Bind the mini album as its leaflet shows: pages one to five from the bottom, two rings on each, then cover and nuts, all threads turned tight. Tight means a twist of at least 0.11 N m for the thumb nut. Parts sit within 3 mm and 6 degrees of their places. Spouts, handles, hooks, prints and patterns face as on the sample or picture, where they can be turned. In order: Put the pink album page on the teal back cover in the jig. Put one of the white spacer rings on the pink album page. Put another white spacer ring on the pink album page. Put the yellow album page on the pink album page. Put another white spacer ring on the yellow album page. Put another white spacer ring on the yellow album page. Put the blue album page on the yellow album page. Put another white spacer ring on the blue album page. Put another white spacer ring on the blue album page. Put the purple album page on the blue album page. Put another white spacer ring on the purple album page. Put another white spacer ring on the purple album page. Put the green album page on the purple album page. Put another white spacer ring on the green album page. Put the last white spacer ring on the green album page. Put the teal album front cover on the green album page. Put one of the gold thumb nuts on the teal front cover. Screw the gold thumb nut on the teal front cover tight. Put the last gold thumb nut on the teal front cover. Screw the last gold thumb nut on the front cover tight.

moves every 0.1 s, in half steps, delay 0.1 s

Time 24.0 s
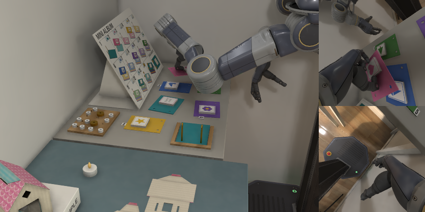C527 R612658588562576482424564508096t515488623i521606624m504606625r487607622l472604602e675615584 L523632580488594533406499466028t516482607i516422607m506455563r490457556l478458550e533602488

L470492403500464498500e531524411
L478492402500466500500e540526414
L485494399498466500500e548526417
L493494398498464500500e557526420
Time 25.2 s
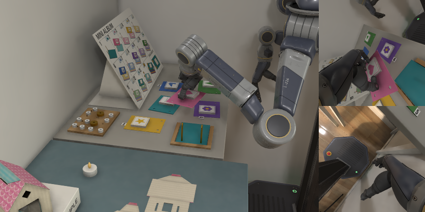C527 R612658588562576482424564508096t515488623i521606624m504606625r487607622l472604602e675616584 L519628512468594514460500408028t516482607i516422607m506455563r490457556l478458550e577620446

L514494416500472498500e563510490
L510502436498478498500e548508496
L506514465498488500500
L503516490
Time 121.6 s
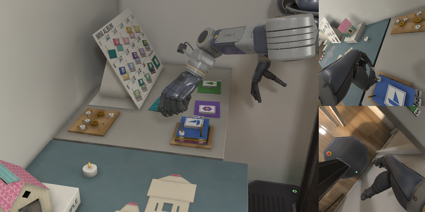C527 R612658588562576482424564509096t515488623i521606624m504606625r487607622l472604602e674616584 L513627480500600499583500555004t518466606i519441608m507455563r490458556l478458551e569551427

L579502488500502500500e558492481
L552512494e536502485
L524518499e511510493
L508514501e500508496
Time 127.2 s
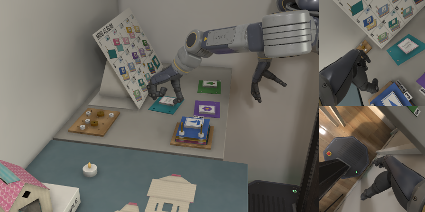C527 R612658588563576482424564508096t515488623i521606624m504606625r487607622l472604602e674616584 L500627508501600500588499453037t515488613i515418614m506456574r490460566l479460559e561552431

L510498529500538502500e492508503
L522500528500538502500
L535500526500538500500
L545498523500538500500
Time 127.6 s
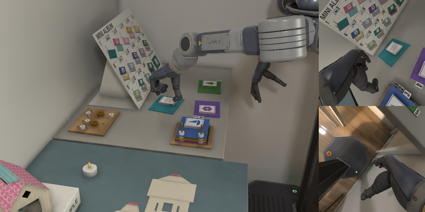C527 R612658588562576482424564508096t515488623i521606624m504606625r487607622l472604602e675616584 L504627514500600500571500429037t515488613i515418614m506456574r490460566l479460559e560554431

L551498520500540500500
L551498520500540500500
L551498524500538500500e503516496
L551500522500538500500e500516500
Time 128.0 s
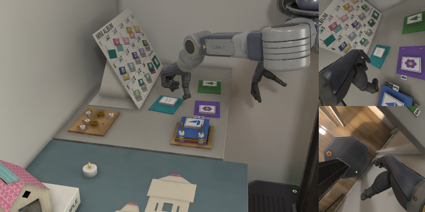C527 R612658588562576482424564509096t515488623i521606624m504606625r487607622l472604602e675616584 L515627518500600500547500412037t515488613i515418614m506456574r490460566l479460559e562558429

L551500522500538500500
L549498522500538500500
L549498522500538500500
L551500522500540500500
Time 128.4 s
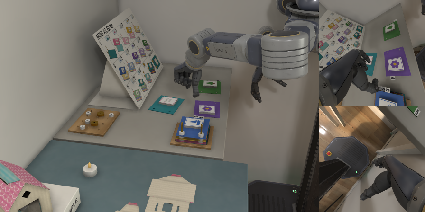C527 R612658588562576482424564509096t515488623i521606624m504606625r487607622l472604602e674616584 L526627523500600500520500402037t515488613i515418614m506456574r490460566l479460559e562563429

L549500522500538500500e487516506
L547504520500536500500e483510510
L540520517500530500500
L532534514500522500500
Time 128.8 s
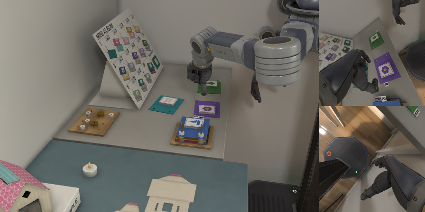C527 R612658588562576482424564508096t515488623i521606624m504606625r487607622l472604602e675615584 L535629527499600500493500400037t515488613i515418614m506456574r490460566l479460559e558566431

L519544508500512500500
L508550503500506500500
L502544502
L500534502e495512505
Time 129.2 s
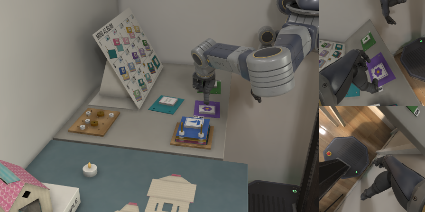C527 R612658588562576482424564509096t515488623i521606624m504606625r487607622l472604602e675615584 L538639528500600500486500401037t515488613i515418614m506456574r490460566l479460559e557573432

L502518500
hold
hold
hold
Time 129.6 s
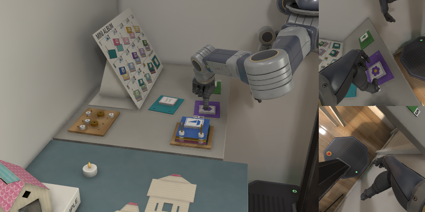C527 R612658588562576482424564508096t515488623i521606624m504606625r487607622l472604602e675616584 L538642528500600500486500401037t515488613i515418614m506456574r490460566l479460559e557573432

L502508502
L502518502
L500520500
L500516500
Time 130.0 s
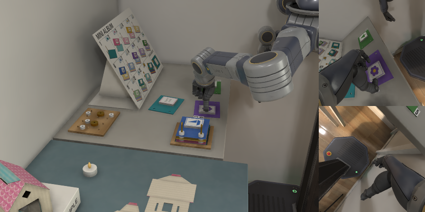C527 R612658588562576482424564508096t515488623i521606624m504606625r487607622l472604602e675616584 L538645528500600500486500401037t515488613i515418614m506456574r490460566l479460559e556575433

L502514500
L502514502
L502514502
L502514500t501500500
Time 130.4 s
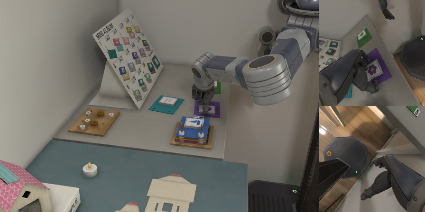C527 R612658588562576482424564509096t515488623i521606624m504606625r487607622l472604602e675616584 L538647529499600501486500401037t514489612i515418613m506456574r490460566l479460559e556577433

Lt502495495i501504494
Lt502494495i501505495
Li501506496
Lt501496498i500500501
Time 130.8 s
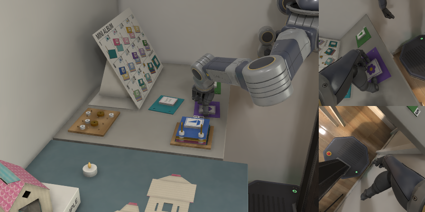C527 R612658588562576482424564508096t515488623i521606624m504606625r487607622l472604602e675616584 L538649529499600500486500401030t516484607i516422608m506456574r490460566l479460559e556578433

Lt500499500i500502500
Lt500496500i500505499m500500498r500500498l500500498
Lt500494499i501508498m500500497r500500497
Lm500500497l500500497
Lt500492498i501509498m500500497r500500497
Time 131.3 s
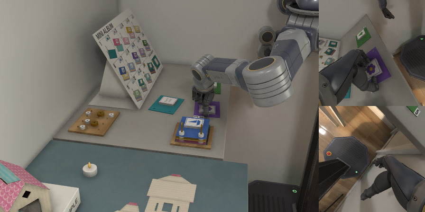C527 R612658588562576482424564508096t515488623i521606624m504606625r487607622l472604602e675616584 L538649529499600500486500401029t516483607i516423607m506456571r490460564l479460557e557578433

Lm500500497r500500497l501500498
Lm500500497l501499498
Lm500500497r500500497l500499498
hold
L502498500m500500497r500500497l500500498
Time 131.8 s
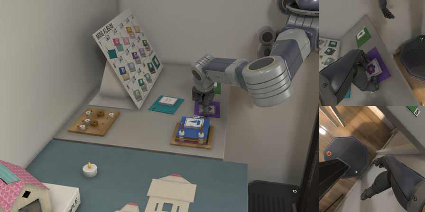C527 R612658588562576482424564508096t515488623i521606624m504606625r487607622l472604602e675616584 L538649528499600500486500401028t516482607i516422607m506456567r491460560l479459554e557578433

L502486500
L500470502m500500497r499499498l500499498
L500446502e498466496
L502426500e500454496
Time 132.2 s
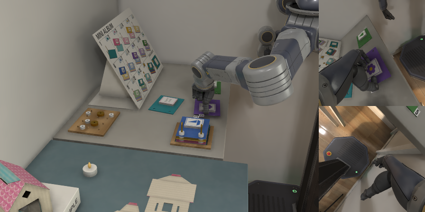C527 R612658588562576482424564508096t515488623i521606624m504606625r487607622l472604602e675616584 L538644529500600500486500401028t516482607i516422608m506456564r490460558l479459552e557574432

L502418498500494500500m500499499r500499499l500499499e509452491
L501422496500486498500
L499450492500476498500
L497478488500466500500r500499499
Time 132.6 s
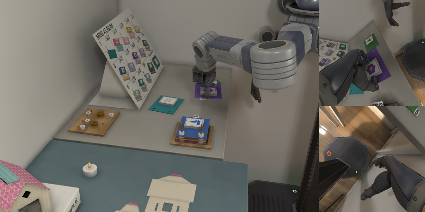C527 R612658588562576482424564508096t515488623i521606624m504606625r487607622l472604602e675616584 L537628528500600500494500400028t516482607i516422608m506455563r490459557l478458551e560565430

L496494486500462500500e527468489
L496498486500464500500e525466489
L496500486500464500500e523468491
L496500486500462500500
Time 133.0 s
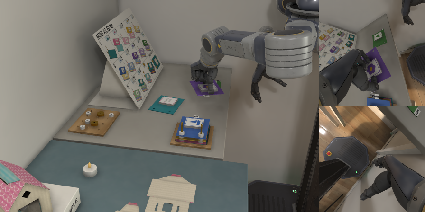C527 R612658588562576482424564509096t515488623i521606624m504606625r487607622l472604602e675616584 L536626525500600500521500402028t516482607i516422608m506455563r490458556l478458551e565558427

L496500486500462500500
L494498487500462500500
L495498489500462500500
L497500488498462500500
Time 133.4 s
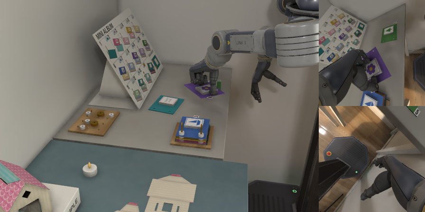C527 R612658588562576482424564508096t515488623i521606624m504606625r487607622l472604602e675616584 L535626521500600500548500413028t516482607i516422608m506455563r490458556l478458551e569554426

L496500486500462500500
L496498486500462502500
L496498486500462500500
L494500487500462500500
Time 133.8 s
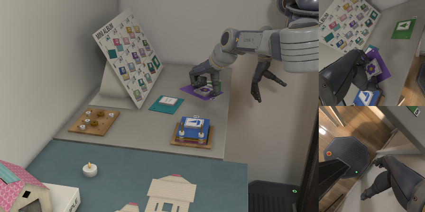C527 R612658588562576482424564509096t515488623i521606624m504606625r487607622l472604602e675616584 L534626518500600500571500430028t516482607i516422608m506455563r490458556l478458551e571559425

L495500489500464500500
L497498488498464500500
L496500486498462500500e477520511
L496500486500462500500e477518511
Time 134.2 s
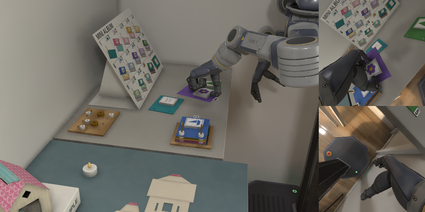C527 R612658588562576482424564509096t515488623i521606624m504606625r487607622l472604602e675616584 L532626515500600500588500453028t516482607i516422608m506455563r490458556l478458551e568565426

L497500488500462500500e473520511
L497498488500462500500
L494498487500464500500
L494500487498464500500
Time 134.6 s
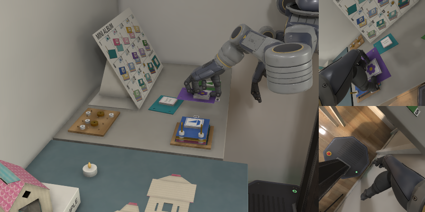C527 R612658588562576482424564509096t515488623i521606624m504606625r487607622l472604602e674616584 L531626512500600500598500480028t516482607i516422608m506455563r490458556l478458551e563569428

L497500488498462500500
L497500488500462500500e463512525
L496500486500464500500
L496500486498464500500
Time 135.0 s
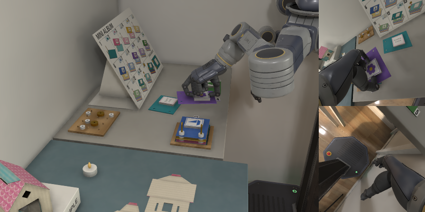C527 R612658588562576482424564509096t515488623i521606624m504606625r487607622l472604602e674616584 L530627509500600500600500509028t516482607i516422608m506455563r490458556l478458551e555573433

L497498488498462500500
L497498488500462500500e467496524
L496500486500464498500e469468524
L496500486498464498500e465452527
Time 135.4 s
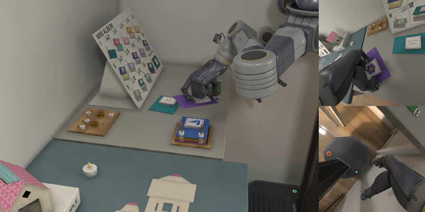C527 R612658588562576482424564509096t515488623i521606624m504606625r487607622l472604602e675616584 L529627506500600500593500536028t516482607i516422608m506455563r490458556l478458551e548572439

Re500500500 L496498486498462500500e467450528
L496498486500462500500e475452527
L497500488500462500500e477454525
L494498487500464500500e483450526
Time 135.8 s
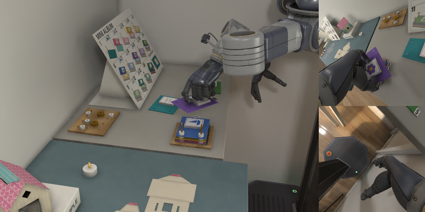C527 R612658588562576482424564508096t515488623i521606624m504606625r487607622l472604602e674616584 L527627503500600500579500561028t516482607i516422608m506455563r490458556l478458551e542561445

L494498487500464500500e487448524
L496498486500462500500e489450524
L496498486500462500500e491460523
L496498486500464500500e494482517
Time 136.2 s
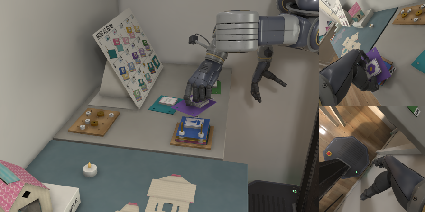C527 R612658588562576482424564508096t515488623i521606624m504606625r487607622l472604602e675616584 L526626500500600500558500581028t516482607i516422608m506455563r490458556l478458551e540551450

L496500486500464500500e496488513
L496500486500464500500e497496506
L497498488500466500500e497502504
L499500490500470500500e497494506
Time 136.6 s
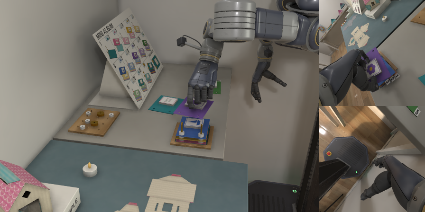C527 R612658588562576482424564508096t515488623i521606624m504606625r487607622l472604602e675616584 L525627497500600500534500594028t516482607i516422608m506455563r490458556l478458551e539550451

L499510494498482500500e494490513
L501518496498492500500e494496513
L502514500500496500500e497498504
L502504500e500496500
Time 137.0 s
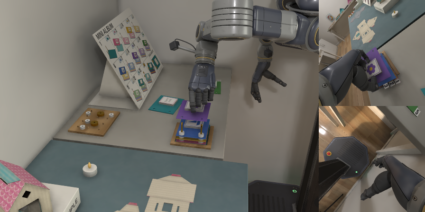C527 R612658588563576482424564508096t515488623i521606624m504606625r487607622l472604602e675616584 L524629495500600499522500598028t516482607i516422608m506455563r490458556l478458551e538549453

hold
hold
hold
hold
L502504502
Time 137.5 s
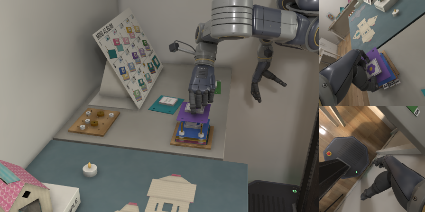C527 R612658588562576482424564508096t515488623i521606624m504606625r487607622l472604602e675616584 L524630495500600500521500598028t516482607i516422608m506455563r490458556l478458551e538548453

L502508502
L502510500
L502510500
L502508502
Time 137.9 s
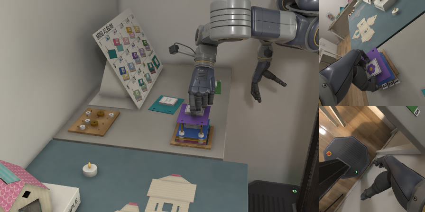C527 R612658588562576482424564508096t515488623i521606624m504606625r487607622l472604602e675616584 L524632495500600500521500598028t516482607i516422608m506455563r490458556l478458551e537550454

L502506502
L502504500
hold
hold
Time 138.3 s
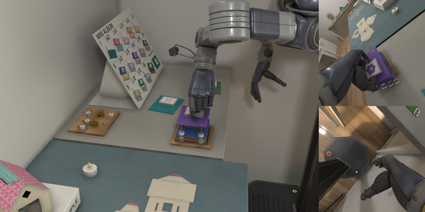C527 R612658588562576482424564508096t515488623i521606624m504606625r487607622l472604602e675616584 L524633495500600500521500598028t516482607i516422608m506455563r490458556l478458551e537551454

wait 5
L504508500
L504520500
L502526502
L502528502
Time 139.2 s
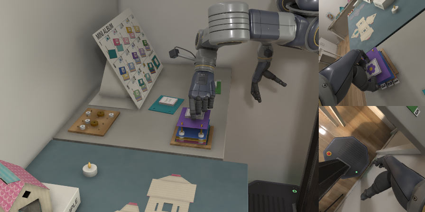C527 R612658588562576482424564508096t515488623i521606624m504606625r487607622l472604602e675616584 L524636495500600500521500598028t516482607i516423607m506455563r490458556l478458551e536553454

L500522500
L502512500t500495499i501507499r500499500
L502504500t500498500i500503499
L502500500t500501501i500500499r500501500
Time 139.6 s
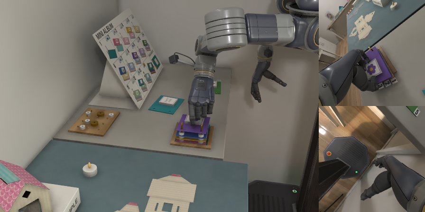C527 R612658588562576482424564508096t515488623i521606624m504606625r487607622l472604602e675616584 L524640495500600500521500598028t515482606i516422608m506455563r490457556l478458551e535555455

L502498500t500502501i500498501r500501500
L502496500t499504503i499497504
L502490500t499505504i499497506
L502486500t499505505i499497505m500501505r500500503l501502502
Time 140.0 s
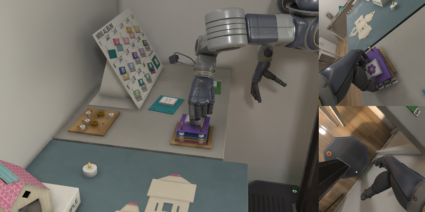C527 R612658588563576482424564508096t515488623i521606624m504606625r487607622l472604602e675616584 L524639495500600500521500598033t515485608i515420610m506455563r490458556l478458551e535555454

L502482500t500503503i500498503m500500506r500501503l500501503e504482498
L502480500t500502503m500500506r500501507l500501504
L502486502t501501501m500500506l500501503
Lm500501505l501503504
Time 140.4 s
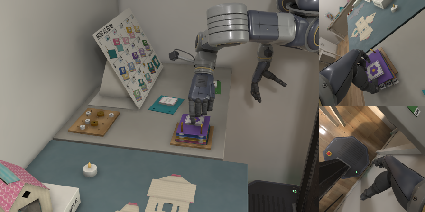C527 R612658588562576482424564508096t515488623i521606624m504606625r487607622l472604602e674616584 L524636495500600500521500598038t515489613i515417614m506455569r490459561l478459555e536552454

Lm500501504r500500502l501502503
Lr500500502l501501503
L502496500m500500501r500500502
L502484500l500500501
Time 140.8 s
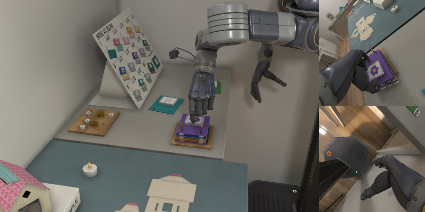C527 R612658588562576482424564508096t515488623i521606624m504606625r487607622l472604602e674616584 L524635495500600500521500598038t515489613i515417614m506456574r490460565l479461558e536552454

L500470500500500502500
L485454506500506502500l500500501
L467448510500514502500t500496496i501504494e509492491
L438464518500524502500t502487493i502512493
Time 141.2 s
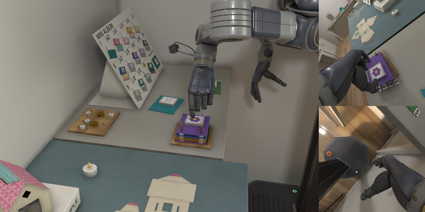C527 R612658588562576482424564508096t515488623i521606624m504606625r487607622l472604602e675616584 L522628496499600500525500597038t515489613i515417614m506456574r490459566l479461559e538549453

L414488525500532502500i502512494
L405498530500538502500t501491497i501510498
L403500530502538502500t500493499e490498517
L403500528502538502500t500496500e490496517
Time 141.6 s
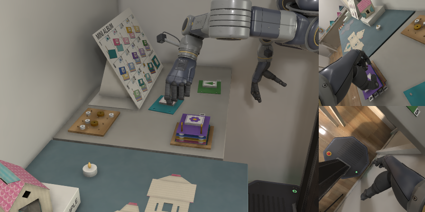C527 R612658588562576482424564508096t515488623i521606624m504606625r487607622l472604602e675616584 L503625502499600501548500588018t517477606i517430607m506456574r490459566l479461560e536549455

L405498528500538504500t500502499i500502499l500499499e490502515
L405500528500538504500t500502500i500502500l500499500e488508518
L403500528502538502500t500499500e486512520
L403498530502538502500e486516518
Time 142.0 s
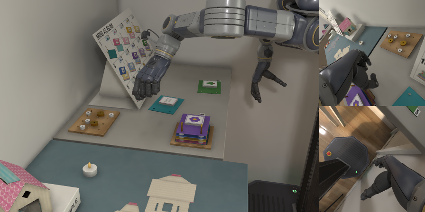C527 R612658588562576482424564508096t515488623i521606624m504606625r487607622l472604602e675616584 L481625507499600502570500571017t517476606i517433607m506456574r490459566l479461559e533550459

L405500530502538504500t500499500i500501500e486520518
L417512526502534504500t501497499i501505499m500500499r500500499l500500499e485522522
L430522521502528504500t500499500i500501500m500500501r499500500l500501500
L453534514502520502500t501496499i501503499m500500499r500500499l500500499
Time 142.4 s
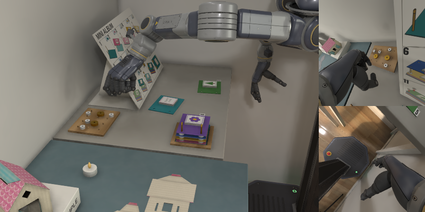C527 R612658588562576482424564508096t515488623i521606624m504606625r487607622l472604602e675616584 L462627513499600503586499550012t517473606i518435607m506456574r490459565l479460559e530555464

L475544509500510502500t500500501i499498501m500500501r500500501l500500501
L491550505500504502500
L498550502e495528507
Re498502500 L502542502e497520506
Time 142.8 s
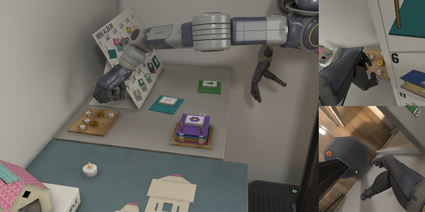C527 R612658588562576482424564508096t515488623i521606624m504606625r487607622l472604602e675615584 L456636515499600504590499544012t517472607i517434608m506457574r490460566l478461560e529562466

L502532500e499514504
L502518500
hold
hold
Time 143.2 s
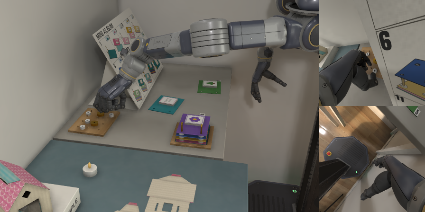C527 R612658588562576482424564508096t515488623i521606624m504606625r487607622l472604602e675616584 L456642515498600504590500544012t517472607i517434608m506456574r490460566l478461560e528564467

hold
L504506500
L504514500
L502516500
L500514500
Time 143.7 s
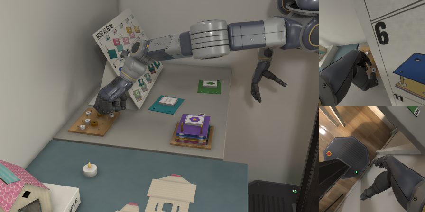C527 R612658588562576482424564508096t515488623i521606624m504606625r487607622l472604602e675616584 L456645515498600504590500544012t517472607i517434608m506456574r490460566l478461560e528566467

L502512500
L502510500
L502506500
hold
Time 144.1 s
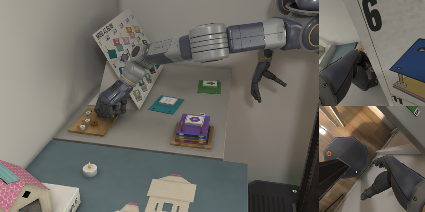C527 R612658588562576482424564508096t515488623i521606624m504606625r487607622l472604602e675616584 L456647515498600504590500544012t517472607i517434608m506456574r490460566l478461560e528567467

hold
Lt500495500i500504500
Li500505500
hold
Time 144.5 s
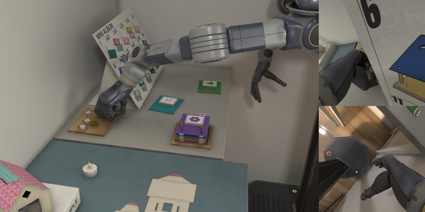C527 R612658588562576482424564508096t515488623i521606624m504606625r487607622l472604602e675616584 L456647515498600504590500544008t517469607i518436608m506457574r490460566l478461560e528567467

Li501505500
Li500505500
Lt500499500
Lt500501499i500501499l500500499
